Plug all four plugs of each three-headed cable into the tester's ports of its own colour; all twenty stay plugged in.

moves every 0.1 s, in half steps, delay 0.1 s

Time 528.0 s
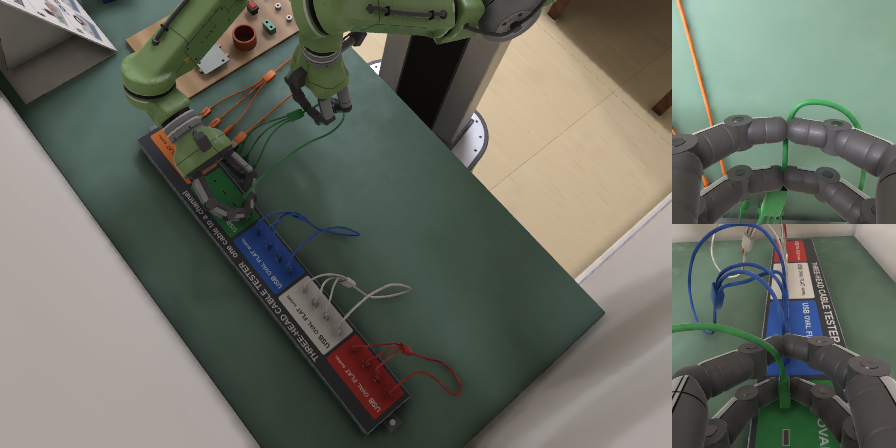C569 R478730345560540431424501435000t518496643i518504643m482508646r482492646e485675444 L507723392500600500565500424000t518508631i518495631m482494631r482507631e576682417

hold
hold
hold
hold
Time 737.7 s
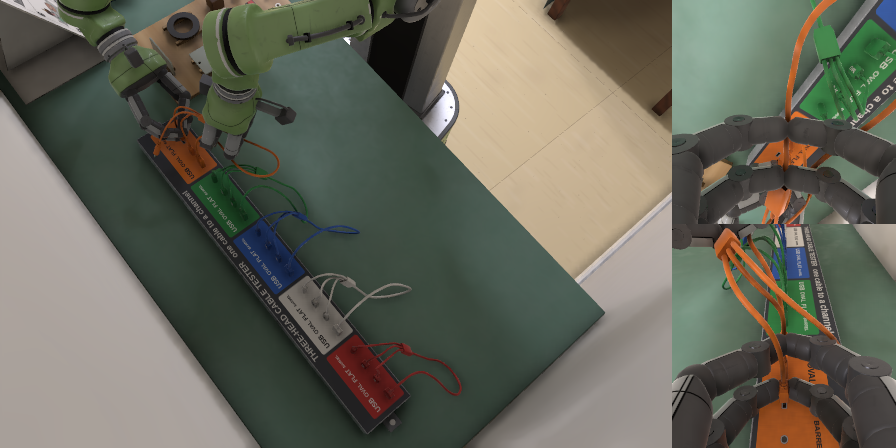C569 R449726380559545433424502435000t518497644i518506645m482507646r482492645e464675475 L472713371485599505469500405000t518509632i518495632m482494632r482507632e538671416

hold
R502502501 Li500516489m500516489
R504508501502498504500 Lt500489492r500484489
R504510501504498505500 Li500516488
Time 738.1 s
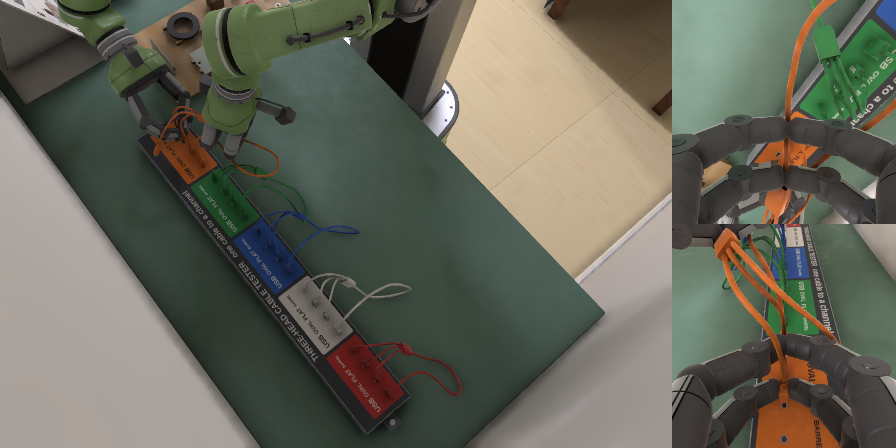C569 R449727380559545433424502435000t518497644i518506645m482507646r482492645e464675474 L472713371485599505469500405000t518509632i518495632m482494632r482507632e538671416

R504506501502498504500 Li500517488m500517488
Lt500488492r500483488
hold
R502498501 Li500518487m500518488r500482488
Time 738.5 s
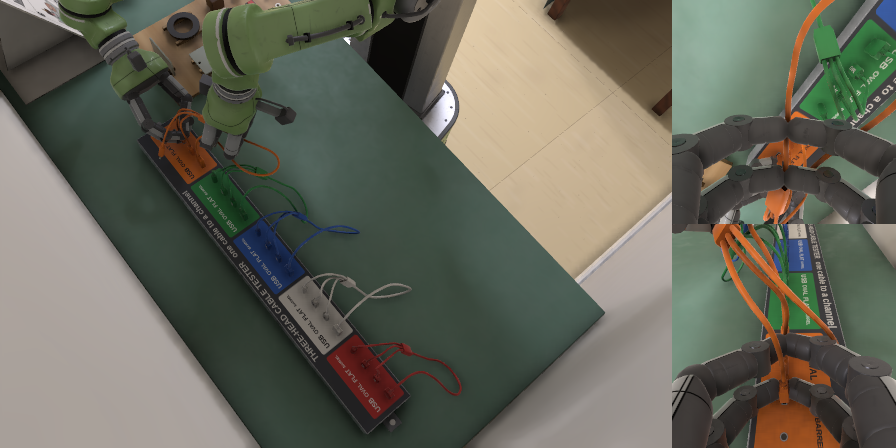C569 R449728380558547434425501434000t518497644i518506645m482508646r482492645e464675474 L472713371485599505469500405000t518508632i518495632m482494632r482507632e538671416

Lt500488491m500518487r500482487
Lt500487491i500519486m500519487r500481487
hold
R502500501 Lm500519486r500481486
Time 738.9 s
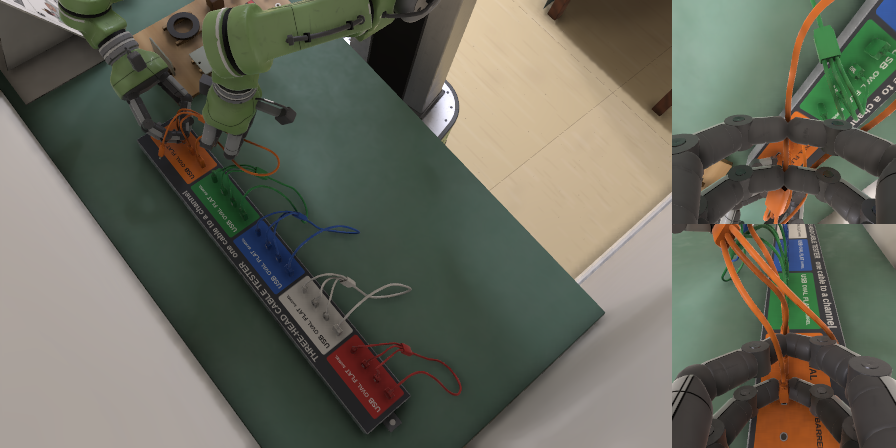C569 R449728380558547434425501434000t518497644i518506645m482507646r482492645e464675474 L472713371485599505469500405000t518508632i518495632m482494632r482507632e538671416

R502502501 Lt500487490i500520485m500520486r500480486
Lt500486490m500520485
R503504502 Li500520484r500480485
R503506502 Li500521484m500521485
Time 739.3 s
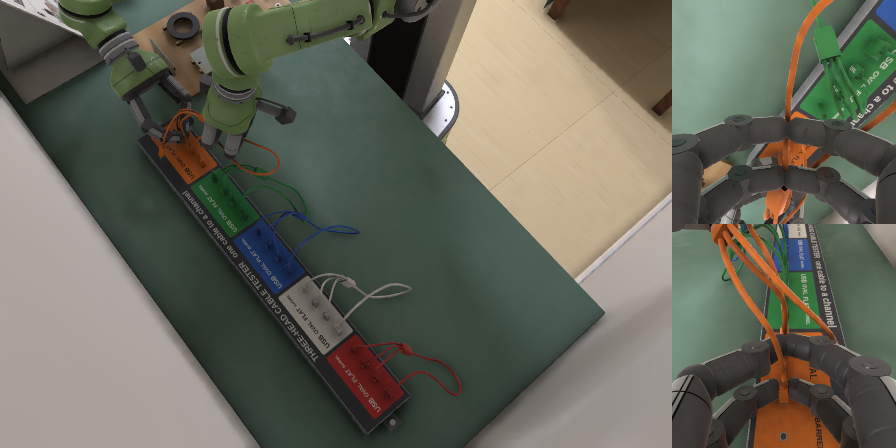C569 R449728380558547434425501434000t518497644i518506645m482507646r482491645e464675474 L472713371485599505469500405000t518508632i518495632m482494632r482507632e538671416

R503506502 Lr500479485
R503508502 Lt500485489i500521483m500521484r500479484
Li500522483m500522484
hold
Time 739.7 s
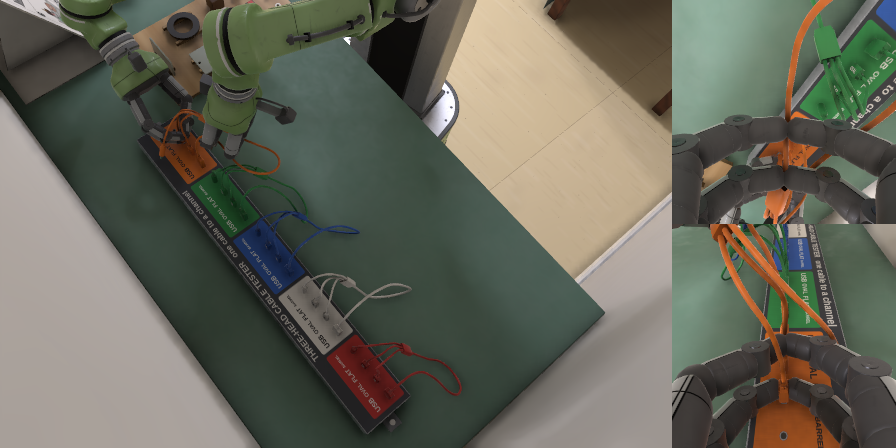C569 R449729380558547434425501434000t518497644i518506645m482507646r482491645e464675474 L472712371485599505469500405000t518508632i518495632m482494632r482507632e538671416

hold
R503510502
R505512504
R505516504
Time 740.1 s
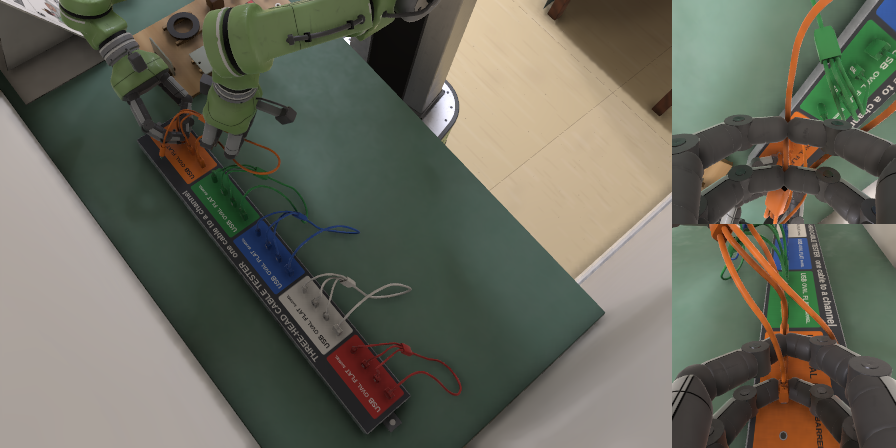C569 R449729380558547434425500434000t518497644i518506645m482507646r482491645e464675474 L472712371485599505469500405000t518508632i518495632m482494632r482507632e538671416

R505518504
R506520505
R508522503
hold
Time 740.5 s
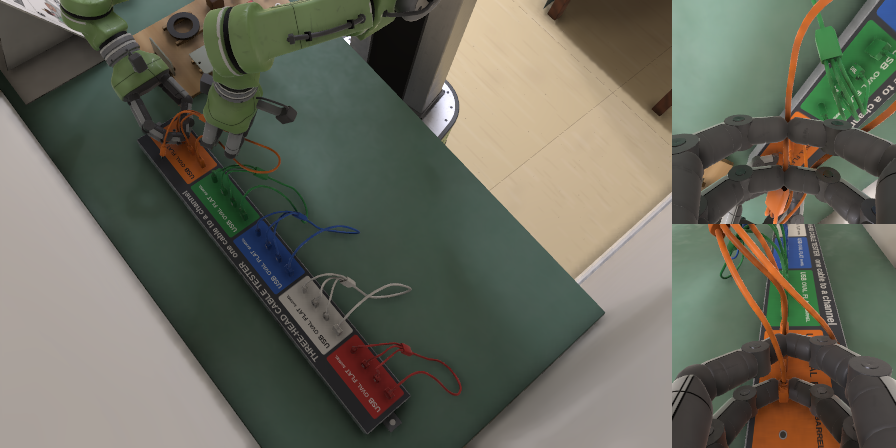C569 R449729380558547433425500434000t518497644i518506645m482507645r482492645e464675473 L472712372485599505469500405000t518508632i518495632m482494632r482507632e538671416

R506520505r500552448
hold
hold
Ri500451448m500448446
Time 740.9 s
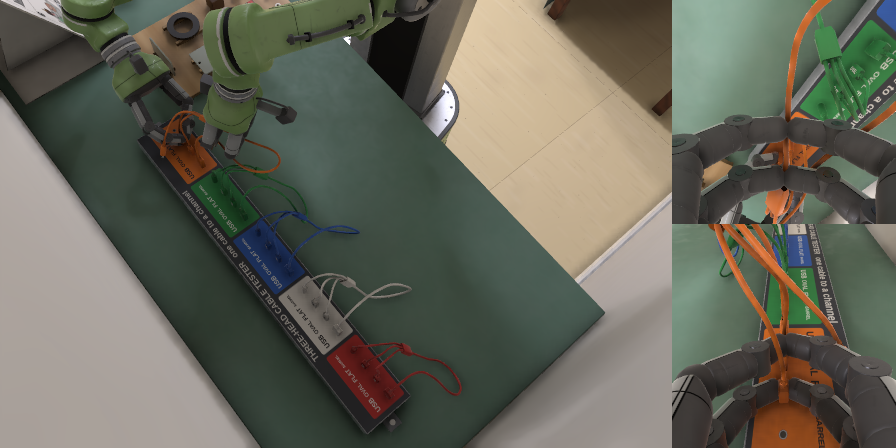C569 R449730380558547434425500434000t518497644i518506645m482507645r482491645e464675473 L472713371485599505469500405000t518508632i518495632m482494632r482507632e538671416

Rt500531474i500455457m500451455r500549457
R505510504t500526480i500460466m500456464r500544466
R503506502t500520485i500467475m500461473r500538474
R503502502t500515490i500475483m500468481r500531482
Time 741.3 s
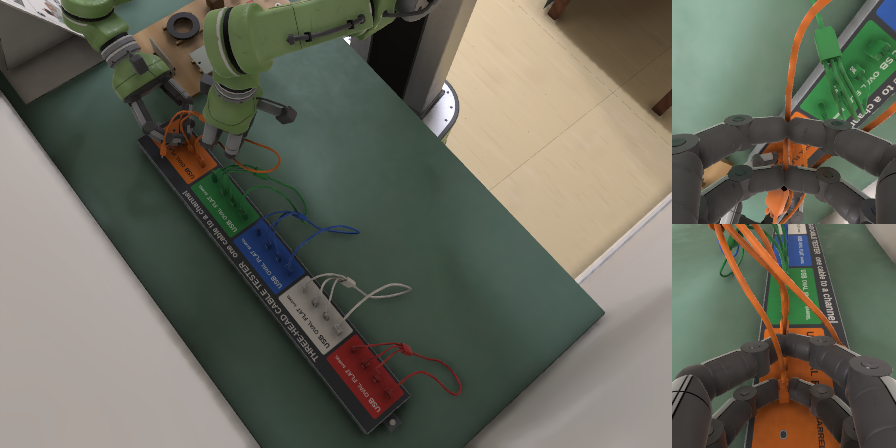C569 R449730380558547434425500434000t518496644i518505644m482507646r482491645e464675473 L472713371485599505469500405000t518508632i518495632m482494632r482507632e538671416

R502500501t500509494i500484490m500476488r500523489
Rt500502497i500494496m500485493r500514494
R504500501t500495500i500504501m500495498r500505498
R504500501t500496501r500505498
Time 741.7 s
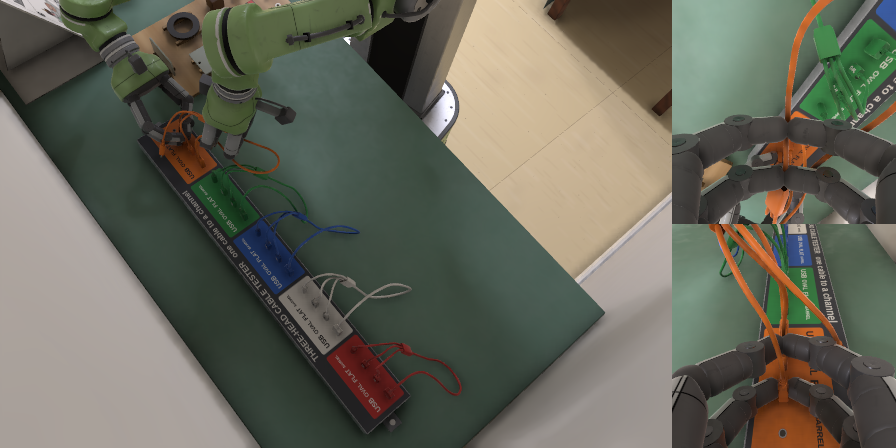C569 R449730380558548434425501434000t518493643i518506644m482508647r482490646e464675473 L472712371485599505469500405000t518508632i518495632m482494632r482507632e538671416

Ri500504502
Rt500499500
Rt500469502i500521502m500514499r500486499
Rt500462502i500525504m500512498r500488498
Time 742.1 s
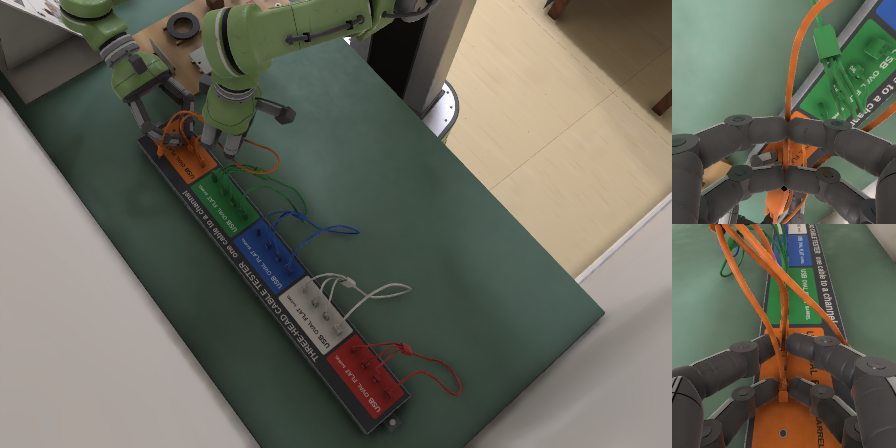C569 R449730380558548434425501434011t518485645i518512646m482510646r482488646e464675473 L472712371485599505469500405000t518508632i518495632m482494632r482507632e538671416

Rt500467501i500528504m500512497r500488497
Ri500528502m500515500r500487500
Rt500496500i500525499m500510502r500492502
Ri500521497m500506502r500496502
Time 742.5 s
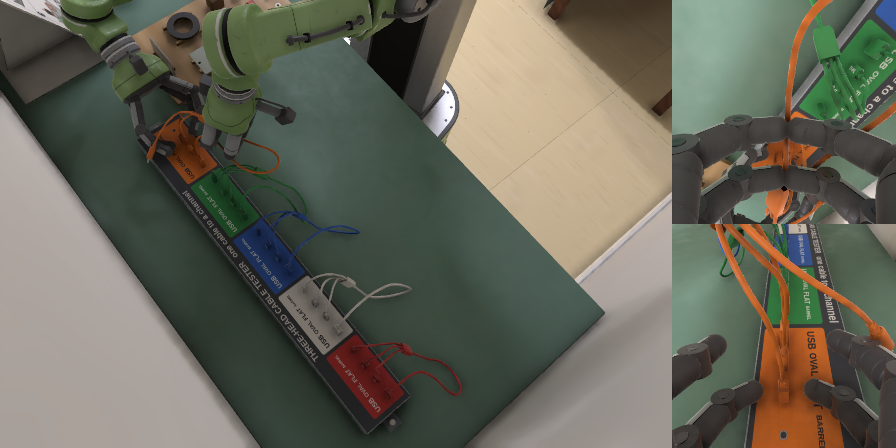C569 R449730380558548434425501434078t518452646i518546650m482527645r482472645e464675473 L472713371485599505469500405000t518508632i518495632m482494632r482507632e538671416

Rt500501500i500512497
Rr500501501
Rt500501500
hold
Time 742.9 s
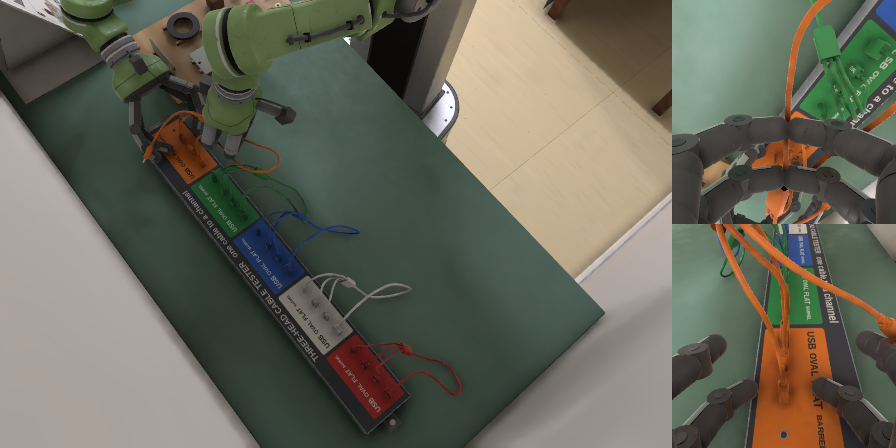C569 R449730380558547434425501434089t518453646i518558647m482528646r482472647e464675473 L472713371485599505469500405000t518508632i518495632m482494632r482507632e538671416

Ri500499500
Ri500499500
hold
R493498512
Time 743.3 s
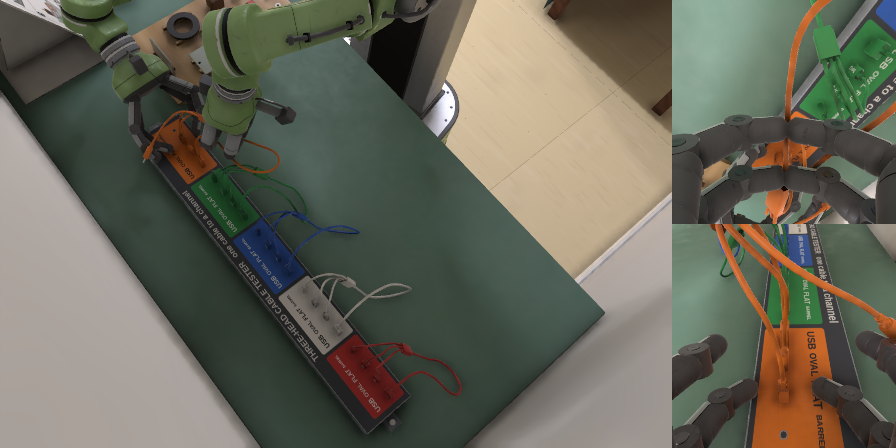C569 R449730380558547434425501434088t518454646i518557647m482528646r482472647e464675473 L472713371485599505469500405000t518508632i518495632m482494632r482507632e538671416

R480496527
R468492541500502500500 L497498508500492500500
R460488548 L491496516500478500500
R457484543498508499500 L487496521500468500500
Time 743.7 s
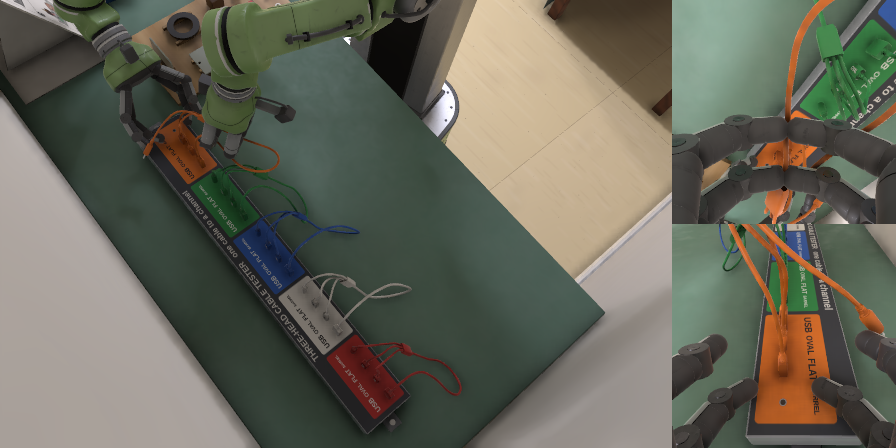C569 R443729387558548434424501435088t518454646i518557647m482528646r482472647e462675477 L471712372485599504475500403000t518508632i518495632m482494632r482507632e538671417

R452474529496516499500 L486496522500466500500
R455470517496522499500 L486498522500466500500
R458468506496524499500 L483496523500466500500
R463470503495524496500 L483496523500466500500i500521483m500521484
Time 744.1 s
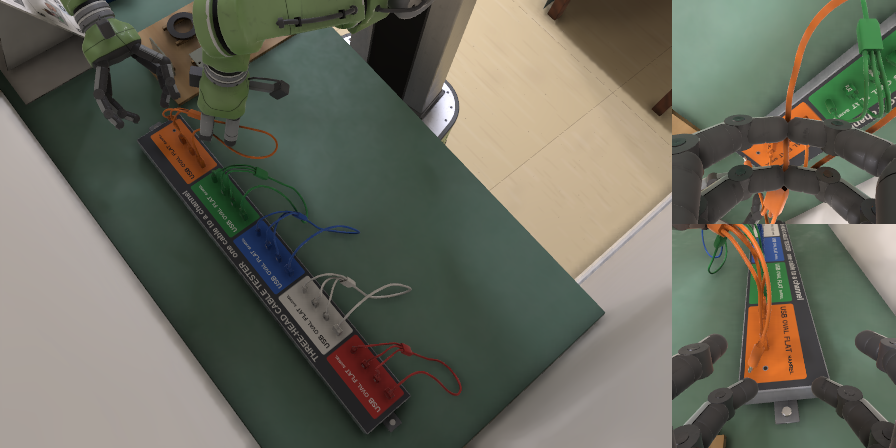C569 R433724390548545425416500446088t518454646i518557647m482528646r482472647e463676482 L467712377485599500500500400000t518508632i518495632m482494632r482507632e537673420

R464470501494524498500 L483496520499466502500t500486490i500521484m500521485r500480485
R474478501496518499500 L488500516502476501500t500485489i500522483m500522484r500478484
R489490502 Le500492503
L502498501500498500500
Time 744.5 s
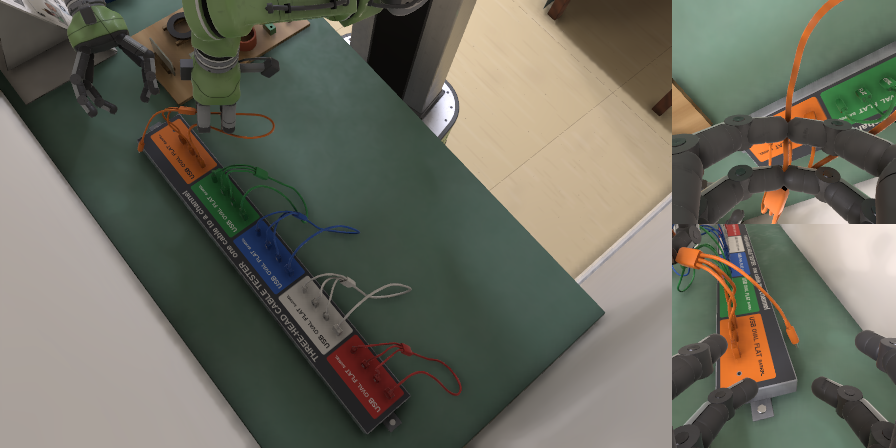C569 R427719390539542418410500456088t518454646i518557647m482528646r482472647e464677485 L465712380485599498517500401000t518508632i518495632m482494632r482507632e536673422

hold
hold
hold
Lt500488491i500518486m500518487r500482487
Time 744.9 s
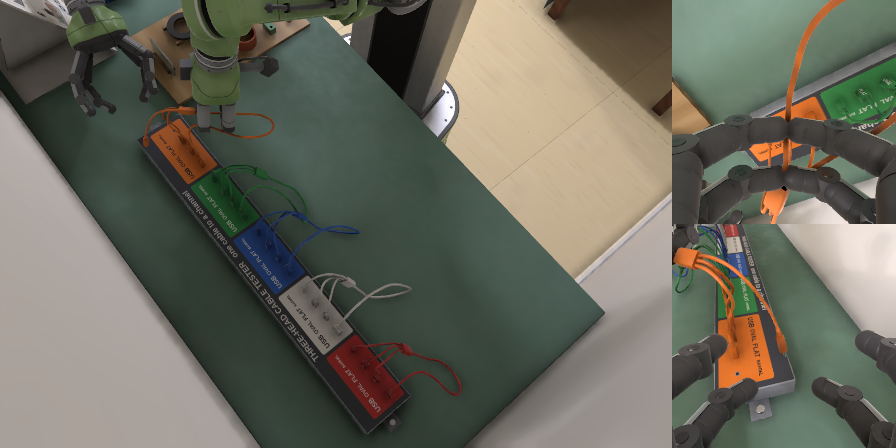C569 R427719390539542418410500456088t518454646i518557647m482528646r482472647e464677485 L465712380485599497517500401000t518508632i518495632m482494632r482507632e536673422

Lt500492494i500513491m500513492r500488492
Lt500492495i500512492m500512493r500489493
hold
hold
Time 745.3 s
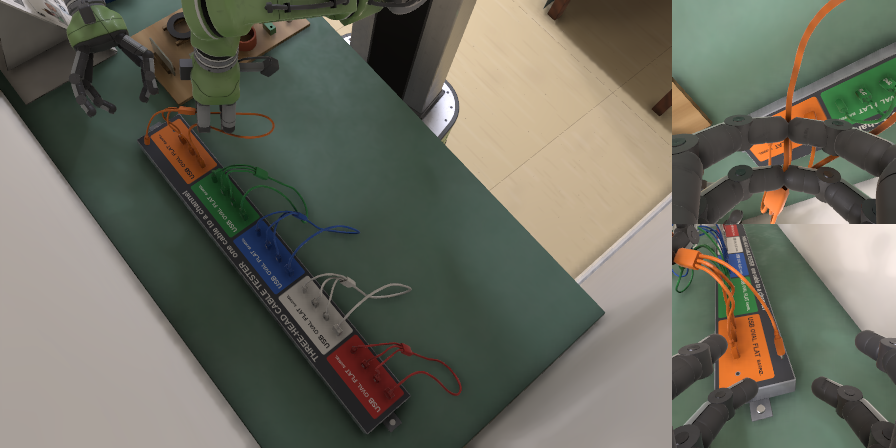C569 R427719390539542418410500456088t518454646i518557647m482528646r482472647e464677485 L465712380485599497517500401000t518509632i518495632m482494632r482507632e536673422

hold
Rt500486500 Lm500512492r500488492
Rt500486501 Li500513492m500513492r500487492
Rt500487501 Lt500491494i500513491
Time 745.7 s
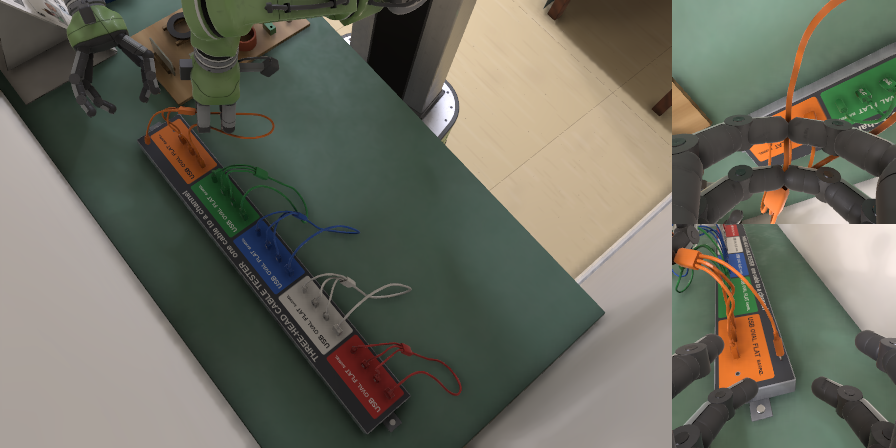C569 R427719390539542418410500456098t518443647i518557647m482528646r482472647e464677485 L465712380485599497517500401000t518509632i518495632m482494632r482507632e536673422

Rt500489500 Lm500514491r500486491
Rt500490499 Lt500490494i500514491
Li500514490
Lt500490493i500515490m500515490r500485490
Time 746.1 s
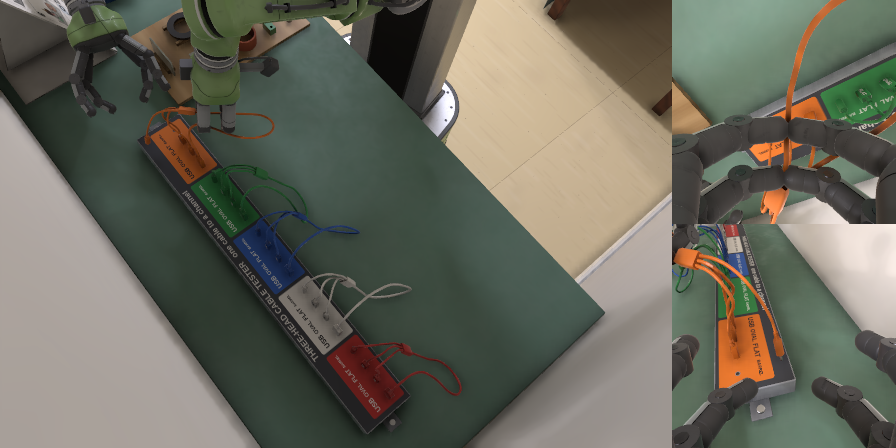C569 R427719390539542418410500456110t518431647i518557647m482528646r482472647e464677485 L465712380485599497517500401000t518509632i518495632m482494632r482507632e536673422

Rt500499500
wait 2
R509502487505496504500
R517506477509490509500
R520506470509488511500 L502500501
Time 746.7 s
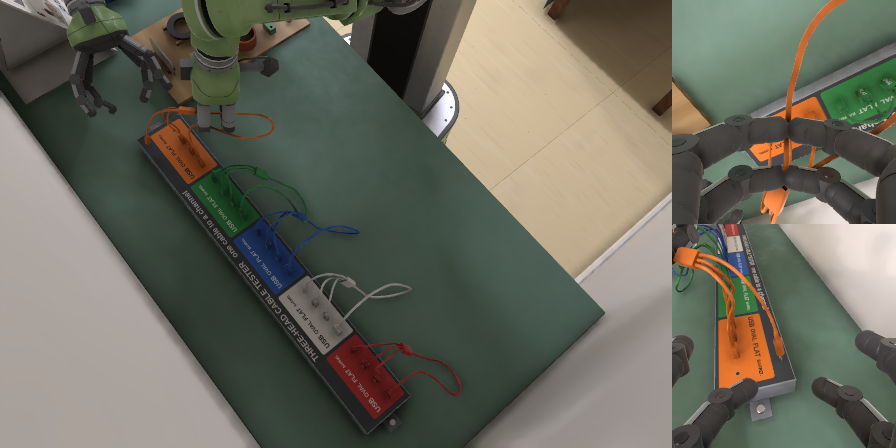C569 R428720389540545420411499455112t518430647i518557647m482528646r482472647e464676483 L465712380485599497517500401000t518509632i518495632m482494632r482507632e536673422

R520506470511488513500 Lt500489493i500516489r500484490
R520506473511488513500
R520508473512486511500
R520508473510486510500
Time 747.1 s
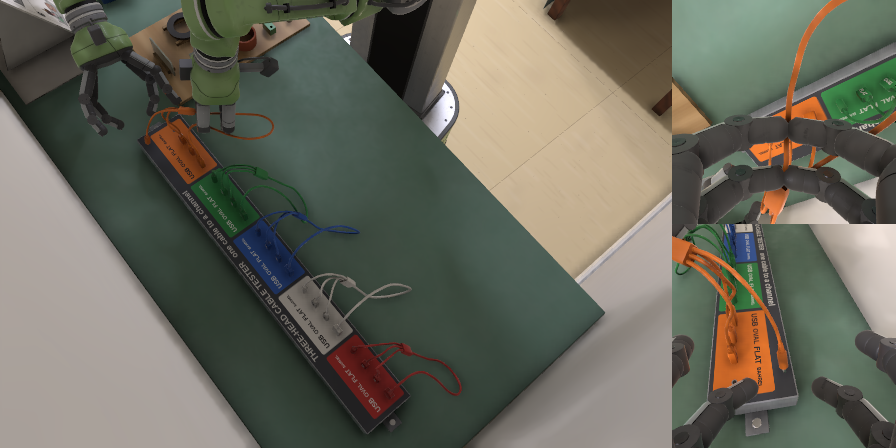C569 R432722383543554427416495447112t518430647i518557647m482528646r482472647e462673477 L465712380485599497517500401000t518509632i518495632m482494632r482507632e536673422

R518506471509488511500 Lm500516489r500484489
R520508473511488513500
R519506474509488511500
R515504483507492508500
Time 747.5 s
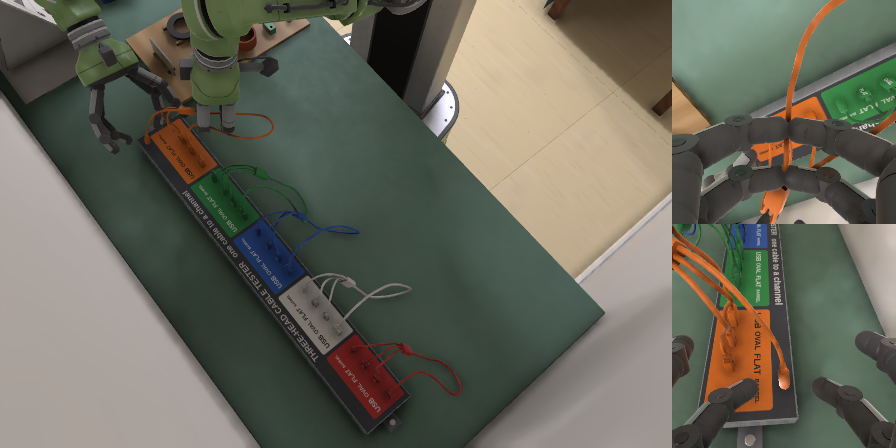C569 R435725377545562436422493438112t518430647i518557647m482528646r482472647e461670470 L465712380485599497517500401000t518509632i518495632m482494632r482507632e536673422

hold
hold
hold
hold
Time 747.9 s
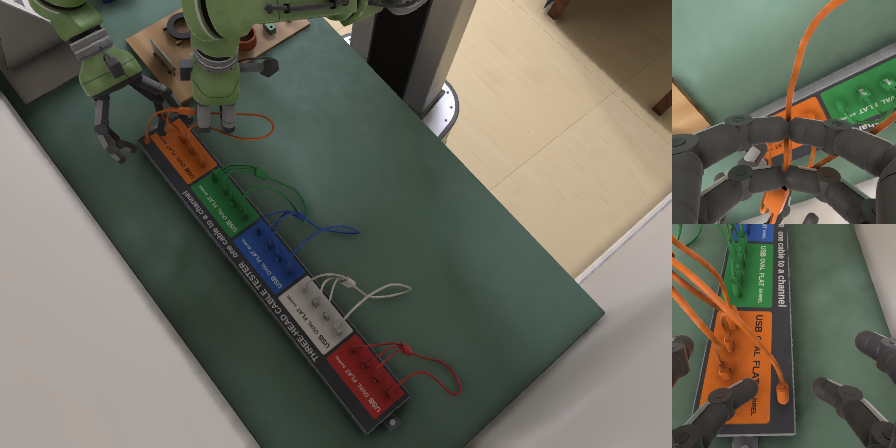C569 R436725376545564438423493436112t518430647i518557647m482528646r482472647e461669470 L465712380485599497517500401000t518509632i518495632m482494632r482507632e536673422

hold
R502498504
R501500506
hold
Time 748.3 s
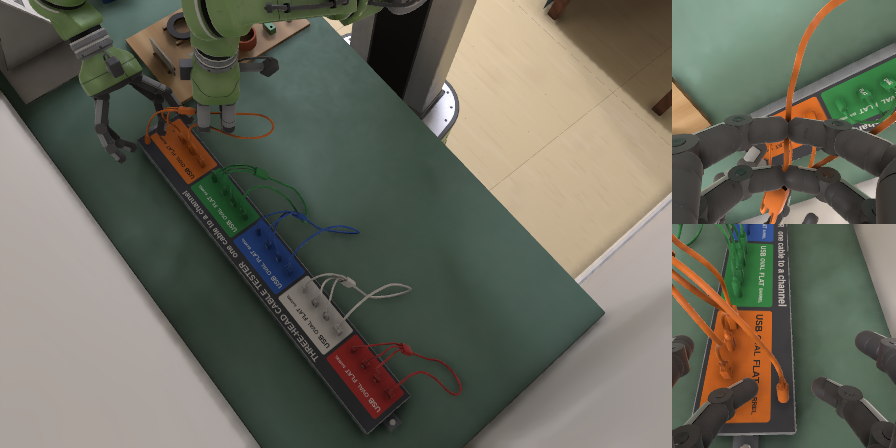C569 R436725376545564438423493436112t518430647i518557647m482528646r482472647e461670470 L465712380485599497517500401000t518509632i518495632m482494632r482507632e536673422

hold
hold
Rm500486501r500515500
Rm500486502r500515501
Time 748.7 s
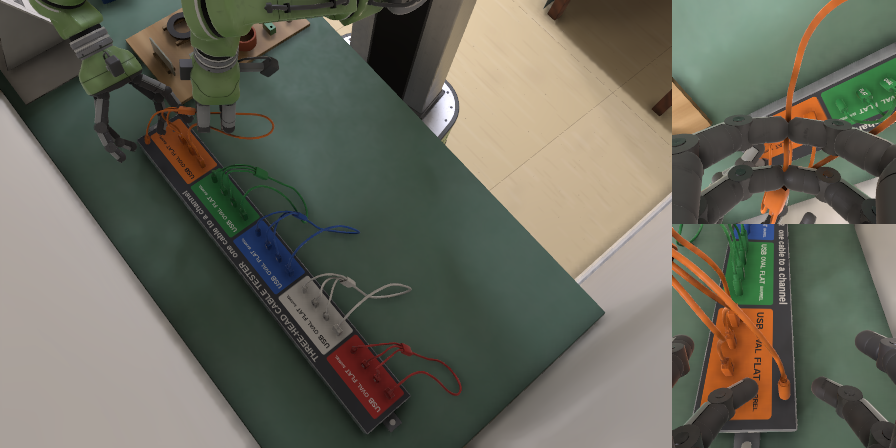C569 R436725376545564438423493436112t518430647i518557647m482528646r482472647e461670470 L465712380485599497517500401000t518509632i518495632m482494632r482507632e536673422

Rm500486501r500515500
Rm500488499r500511499
hold
hold
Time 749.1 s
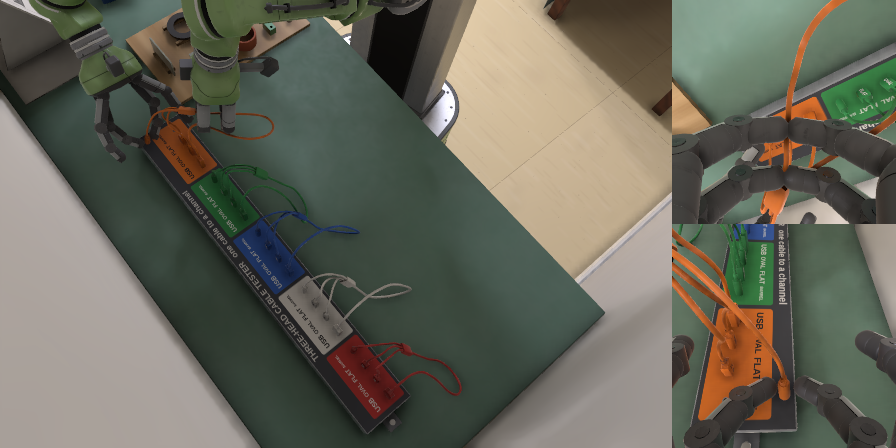C569 R436725376545564438423493436112t518430647i518557647m482512647r482489647e461670470 L465712380485599497517500401000t518509632i518495632m482494632r482507632e536673422

Rm500493498r500505499
Rm500491497r500508498
Rm500488496r500511497
Rm500487495r500513495
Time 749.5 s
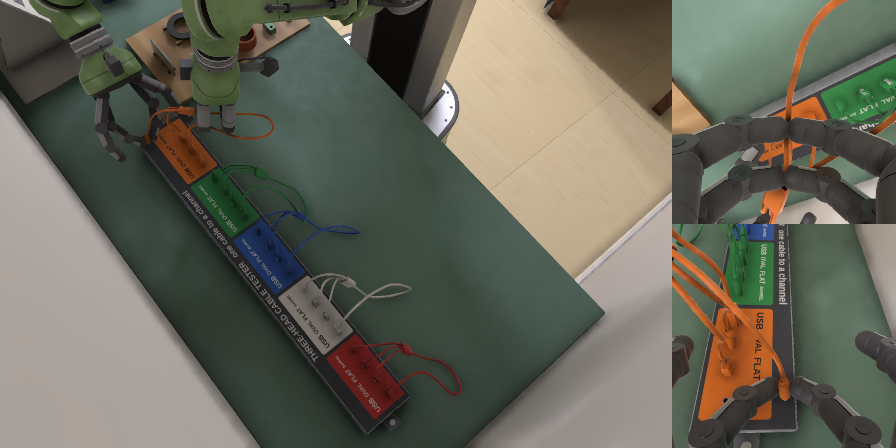C569 R436725376545564438423493436112t518430647i518557647m482510647r482489648e461670470 L465712380485599497517500401000t518509632i518495632m482494632r482507632e536673422

Rm500486494r500515494
Rm500484493r500517492
R503496502498500499500 L503498500500502500500
R511494515494500491500 L508500493500514500500
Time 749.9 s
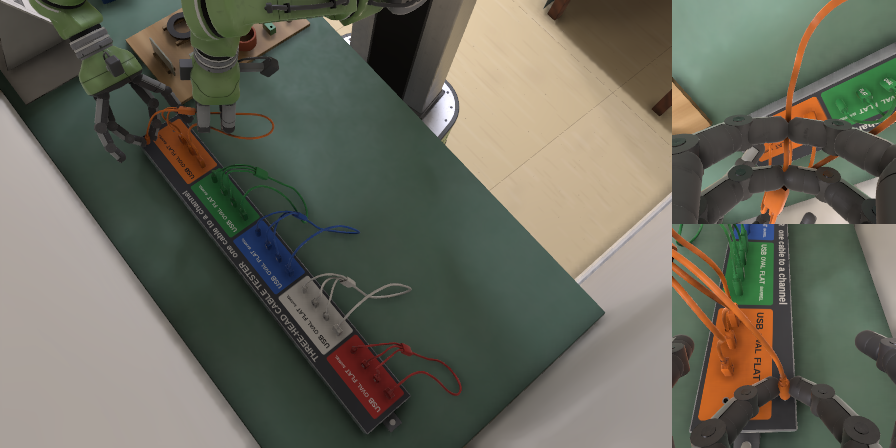C569 R436725376545564438423493436112t518430647i518557647m482510647r482490648e461670470 L465712380485599498516500401000t518509632i518495632m482494632r482507632e536673422

R519492529490500483500 L513502485500524500500
R527496537487500478500 L514502481500530500500
R532500538487500478500 L514502481499532502500t500492495i500512493m500512493r500488493
R531506532490500483500 L511502481499534502500
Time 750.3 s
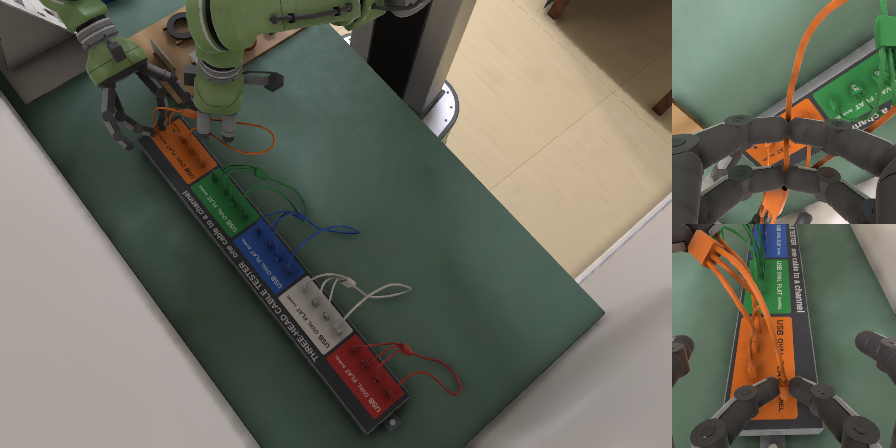C569 R441724383553552433422498437112t518430647i518557647m482510647r482490648e463673476 L467713376485599501497500400000t518509632i518495632m482494632r482507632e537672419

R526508522493500490500 L510504483500532500500
R516506512496500495500 L507502488500520500500i500512492
L505500496
hold
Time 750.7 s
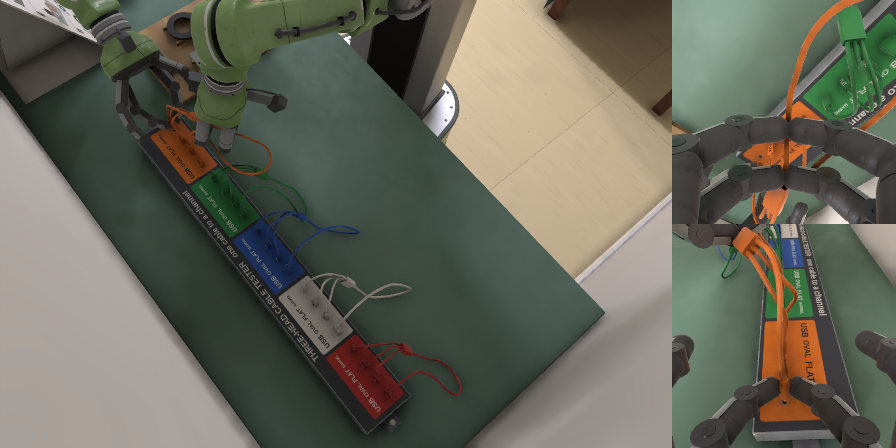C569 R444726386555547431422500437112t518430647i518557647m482510647r482490648e465676479 L468713374485599503481500402000t518509632i518495632m482494632r482507632e537671418

hold
L502498501
hold
R504500501
R504502501
R504504501
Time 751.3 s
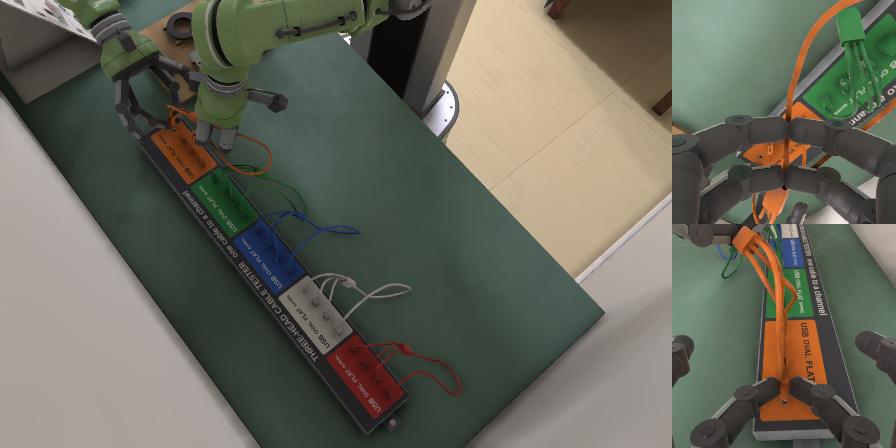C569 R445726386555547431422500437112t518430647i518557647m482510647r482490648e465676479 L468713374485599503482500402000t518509632i518495632m482494632r482507632e537671418

hold
hold
hold
R502500501
hold
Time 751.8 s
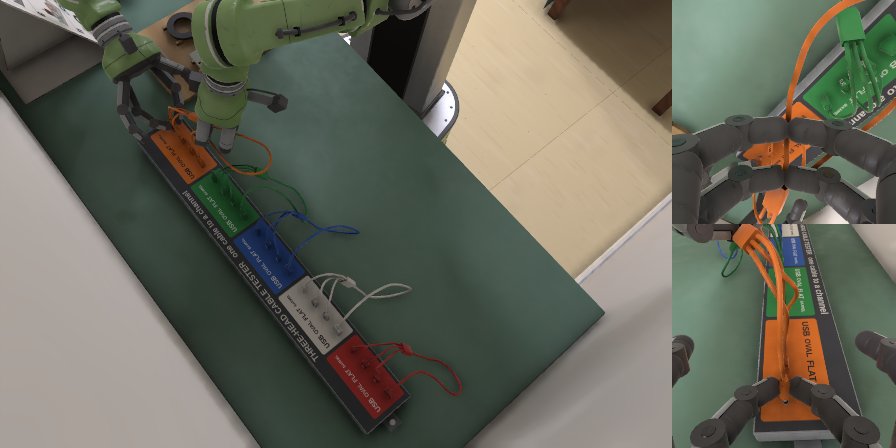C569 R445726386555547432422500437112t518430647i518557647m482510647r482490648e465676479 L468713374485599503482500402000t518509632i518495632m482494632r482507632e537671418

R502502501
R502502501
R502504501
R502504501
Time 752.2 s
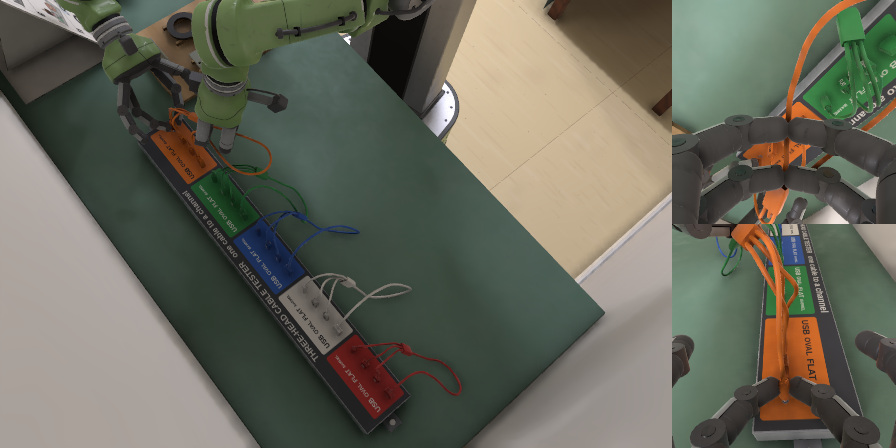C569 R445727385555547431422500437112t518430647i518557647m482510647r482490648e465676478 L468713374485599503482500402000t518509632i518495632m482494632r482507632e537671418

R503504502
R503504502m500497498r500503498
Rm500495498r500505497
R502504501m500494497r500507496
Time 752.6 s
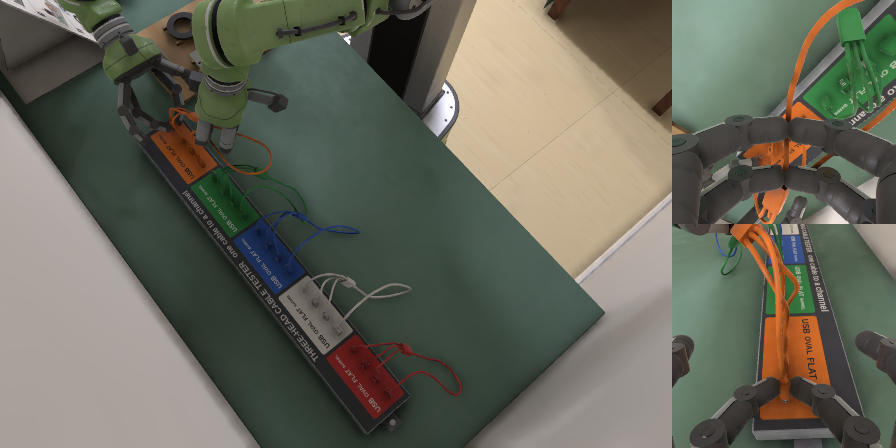C569 R445728386555547431422500437112t518430647i518557647m482511647r482489647e465676478 L468713374485599503482500402000t518509632i518495632m482494632r482507632e537671418

Rm500491496r500509495
Rm500489495r500511495
Rt500508500i500490500m500487494r500513495
Rt500531501i500472500m500486494r500515495
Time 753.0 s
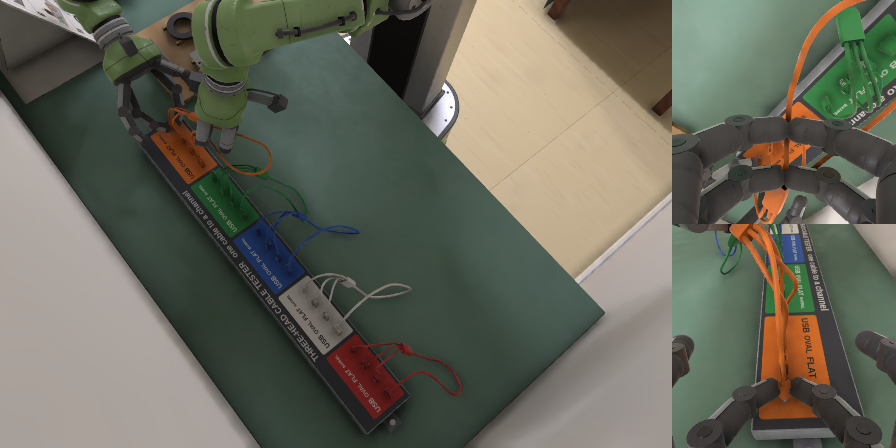C569 R445728385555547431422500437108t518432647i518556647m482510647r482490646e465676478 L468713374485599503482500402000t518509632i518495632m482494632r482507632e537671418

Rt500552500i500476502m500484494r500517495
Rt500543500i500480501m500483493r500518494
Rt500530498i500482500m500481492r500519493
Ri500481499m500479492r500520492
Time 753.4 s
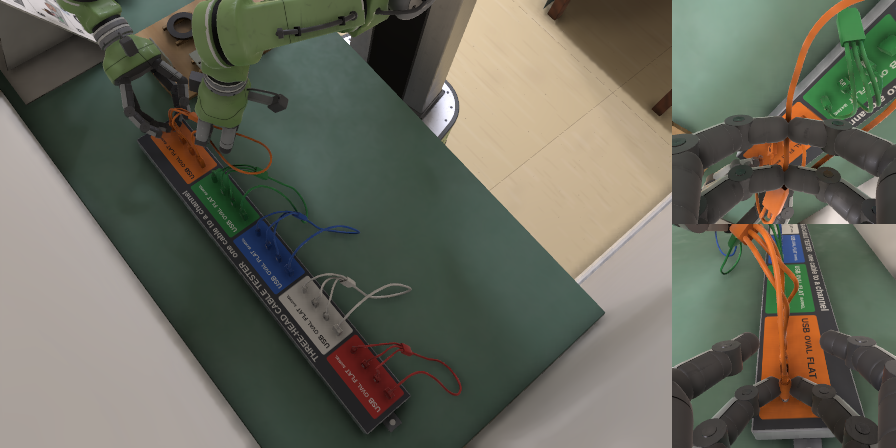C569 R445728386555547431422500437031t518482647i518529648m482510647r482491648e465676478 L468713374485599503482500402000t518509632i518495632m482494632r482507632e537671418

Ri500482498m500478491r500520490
Rm500477490r500521489
Rm500477488r500519490
hold
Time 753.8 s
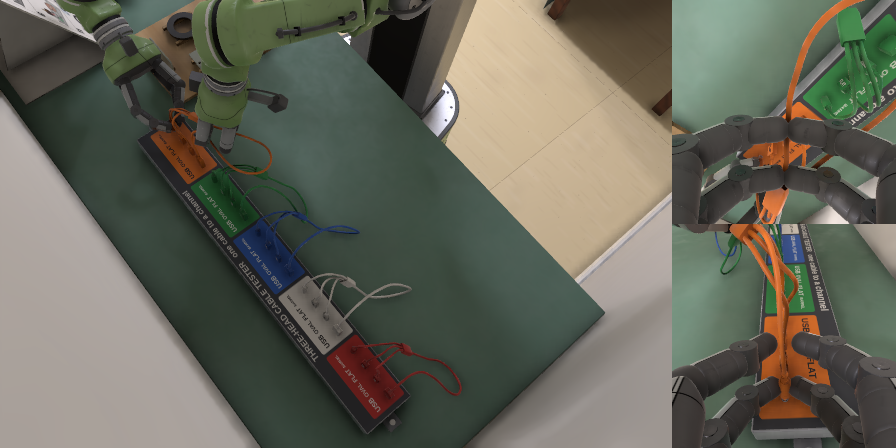C569 R444728386555547431422500437008t518488647i518512646m482510648r482491648e465676478 L468713374485599503482500402000t518509632i518495632m482494632r482507632e537671418

hold
Rt500505500i500496500m500497499r500504499
Ri500496500r500504499
Rt500505500i500496500r500504499
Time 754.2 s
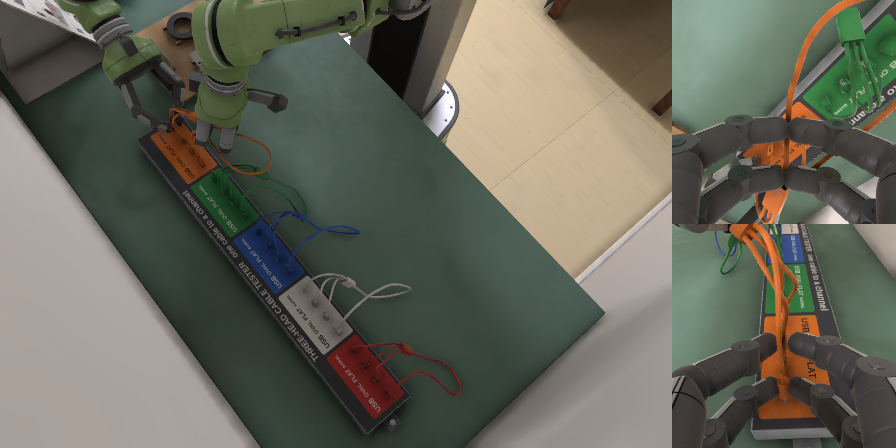C569 R444728386555547431422500437001t518492647i518509646m482510648r482489648e465676478 L468713374485599503482500402000t518509632i518495632m482494632r482507632e537671418

Rt500504500i500495500
Rt500504498i500495498m500490496r500511496
Rt500514492i500479488m500474486r500527486
Rt500517490i500476485m500470483r500530483
Rt500509495i500486493m500480490r500520490
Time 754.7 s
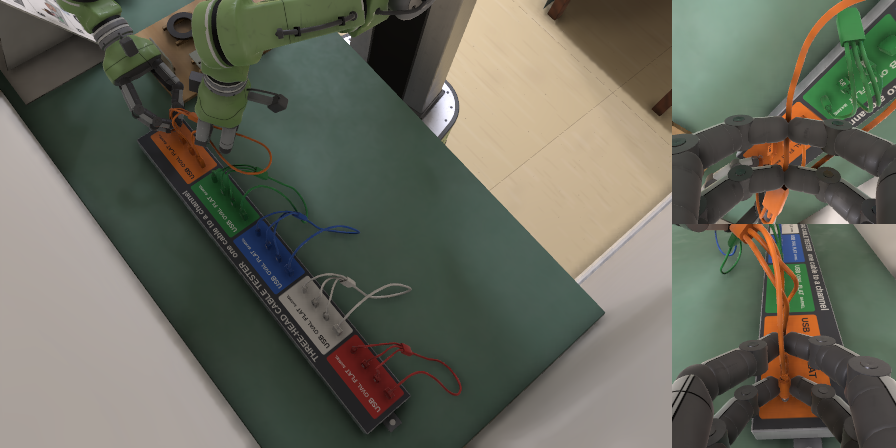C569 R445728386555547431422500437000t518495646i518506646m482510648r482491648e465676478 L468713374485599503482500402000t518509632i518495632m482494632r482507632e537671418

Rt500501499i500497498m500490496r500510496
Rt500499499i500499499m500492497r500508497
Rt500500499i500499499
hold
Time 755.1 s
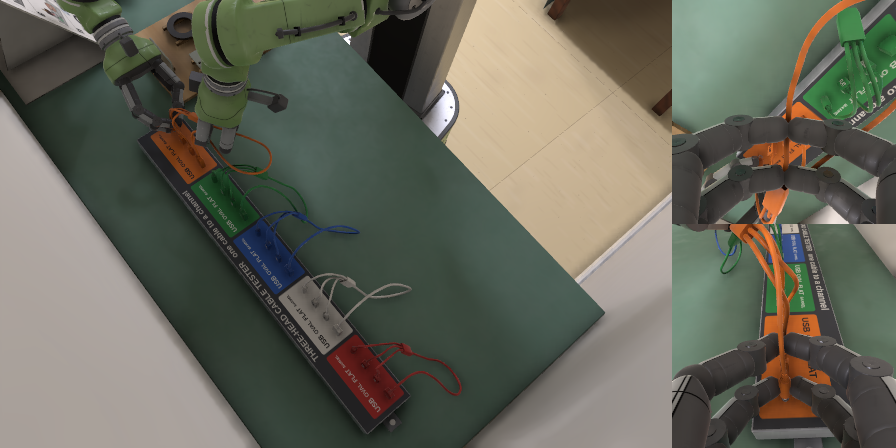C569 R445728386555547431422500437000t518493645i518507645m482510648r482490648e465676478 L468713374485599503482500402000t518509632i518495632m482494632r482507632e537671418

R503504502
R502506504
R502510504
R503512502
R503514502
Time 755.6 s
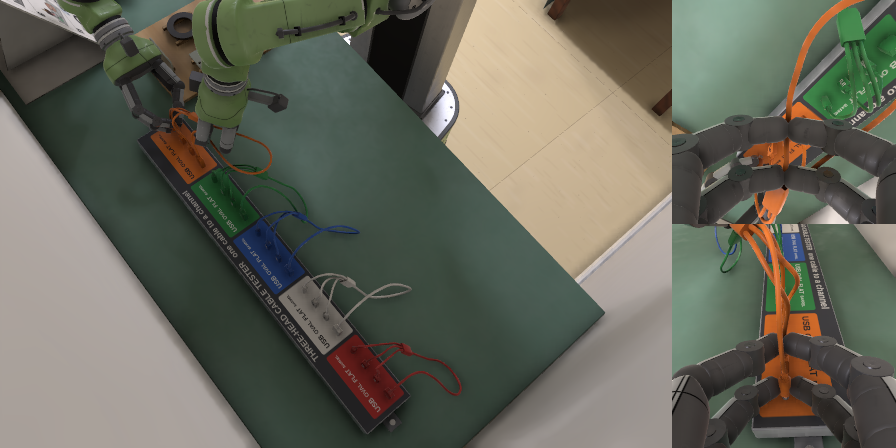C569 R445729386555547431422500437000t518493645i518507645m482511648r482490648e465676478 L468713374485599503482500402000t518509632i518495632m482494632r482507632e537671418

R503512502
hold
R503504502t500502499i500497499
Rt500503499
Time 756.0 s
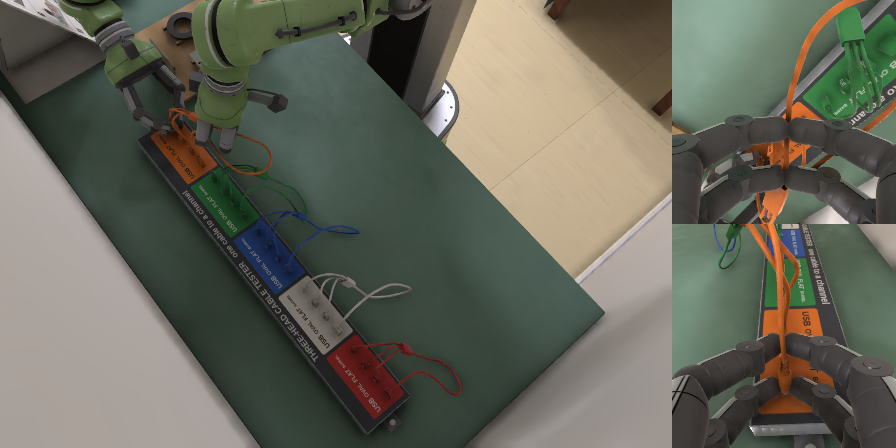C569 R444730386555547431422500437000t518493645i518507645m482511648r482490648e465676478 L468713374485599503482500402000t518509632i518495632m482494632r482507632e537671418

Rt500503500
Rm500504500r500494500
Rm500507500r500490500
Rm500509500r500490499
